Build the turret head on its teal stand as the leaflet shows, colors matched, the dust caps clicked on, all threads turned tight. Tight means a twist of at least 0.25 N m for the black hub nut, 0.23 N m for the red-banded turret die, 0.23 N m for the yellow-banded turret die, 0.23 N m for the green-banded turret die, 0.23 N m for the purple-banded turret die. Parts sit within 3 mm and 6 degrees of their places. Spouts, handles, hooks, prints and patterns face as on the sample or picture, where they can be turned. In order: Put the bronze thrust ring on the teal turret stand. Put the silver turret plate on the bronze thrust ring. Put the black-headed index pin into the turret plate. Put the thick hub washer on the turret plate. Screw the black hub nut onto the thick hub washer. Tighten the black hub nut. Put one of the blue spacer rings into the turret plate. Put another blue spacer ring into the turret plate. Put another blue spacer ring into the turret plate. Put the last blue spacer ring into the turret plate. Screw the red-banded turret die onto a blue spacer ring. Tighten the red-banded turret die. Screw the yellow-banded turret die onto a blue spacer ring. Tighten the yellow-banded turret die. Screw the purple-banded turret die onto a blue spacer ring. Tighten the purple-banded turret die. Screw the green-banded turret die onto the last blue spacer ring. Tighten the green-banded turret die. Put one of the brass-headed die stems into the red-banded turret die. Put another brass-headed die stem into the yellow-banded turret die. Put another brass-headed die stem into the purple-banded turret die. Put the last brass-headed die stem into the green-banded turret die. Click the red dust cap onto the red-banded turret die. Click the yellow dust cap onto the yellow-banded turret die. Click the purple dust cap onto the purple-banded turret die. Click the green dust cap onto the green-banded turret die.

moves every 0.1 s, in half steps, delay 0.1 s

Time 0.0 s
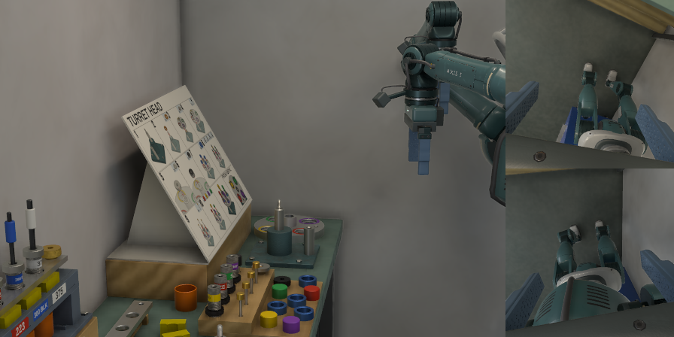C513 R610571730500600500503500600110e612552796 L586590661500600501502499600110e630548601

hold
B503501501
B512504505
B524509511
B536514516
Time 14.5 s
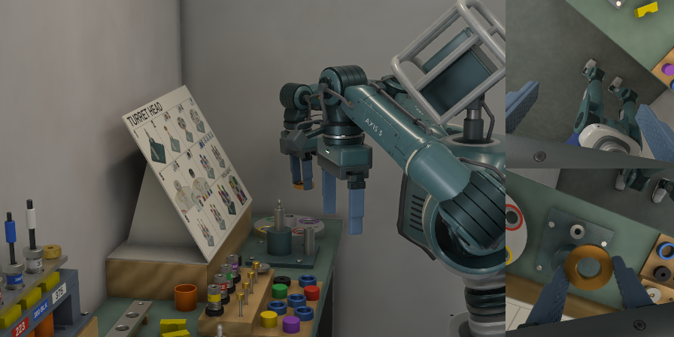C513 R532617728508600503538500408049e590568767 L536590565500600500476500597110e577569513

B503524478
B502520482
B502515486
B501509492
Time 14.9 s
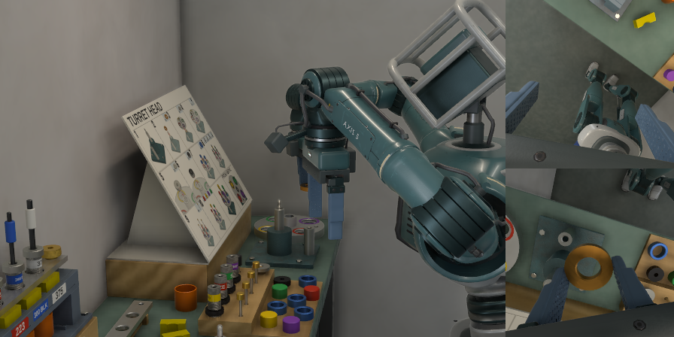C513 R535617723508600503533500405049e596568758 L530590560500600500482500598110e567569505

B501504496
hold
hold
hold
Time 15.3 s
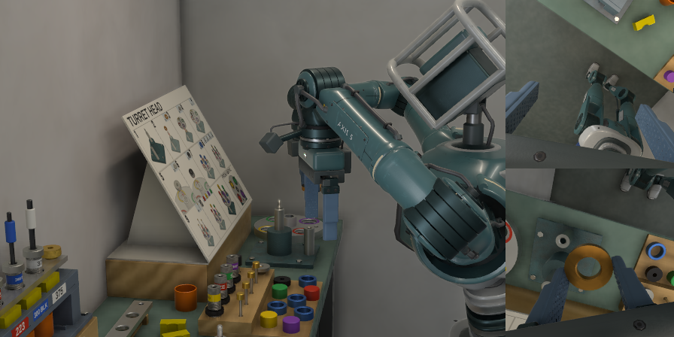C513 R536617723508600503532500405049e597568756 L528590560500600500483500599110e564569503

hold
R494490506
R485482513
R467488528
R450500542
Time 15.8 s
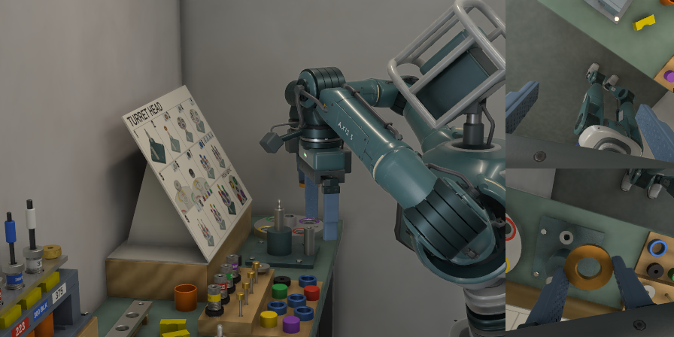C513 R533615724508600503532500405049e597567755 L528590560500600500483500599110e564569503

R437506556
R434508558
R443516550
R457526538
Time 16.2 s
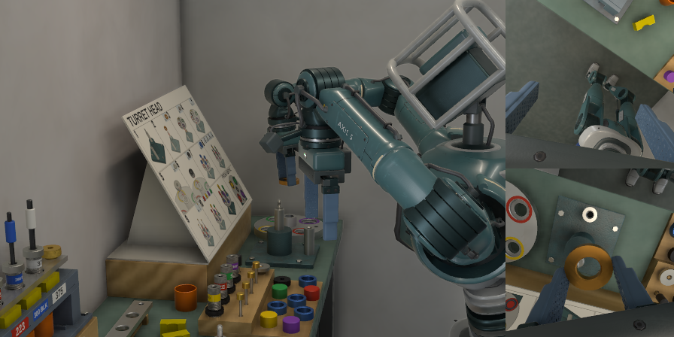C513 R521617735509600502531499405049e589566753 L528590560500600500483500599110e564569503

R475530521e482518501
R492528507
R500516500
hold
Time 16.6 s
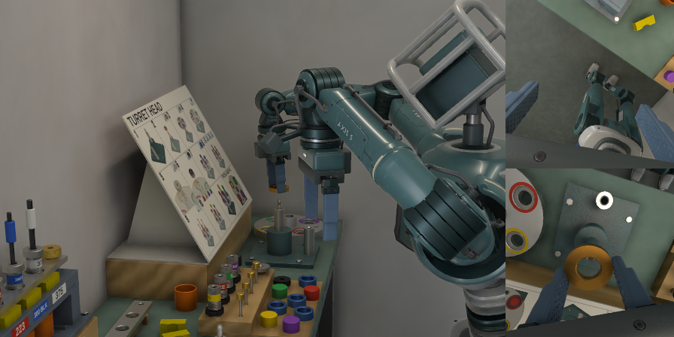C513 R516623739508600502531500405049e585569753 L528590560500600500483500599110e564570503

R499500498
hold
R500502500
R499514498
R498528497
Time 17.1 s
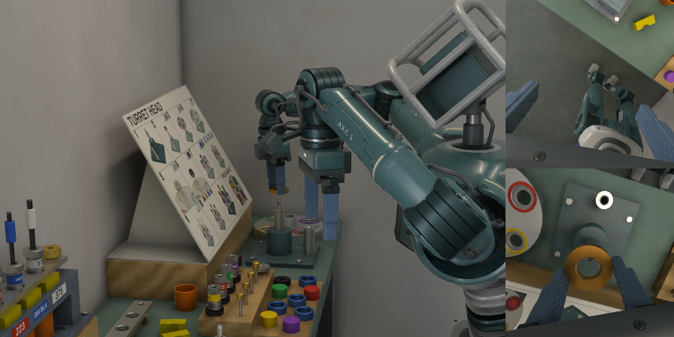C513 R516623739508600503531500405049e585569753 L528590560500600500483500599110e564570503

R498538497
R499542498e496528509
R500540500
R501536502
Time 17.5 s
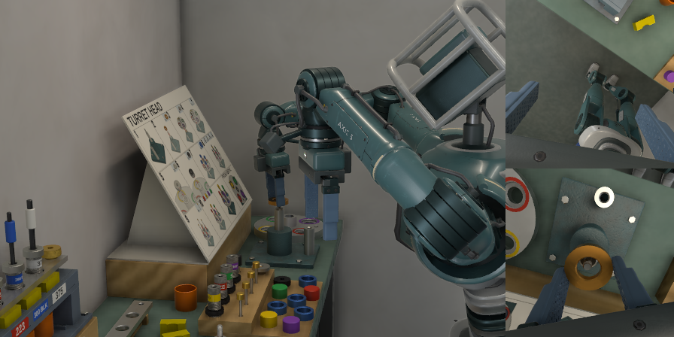C513 R516631739508600503531500405049e584573754 L528590560500600500483500599110e564569503

R500538500
R500544500
R499548498
R497544499
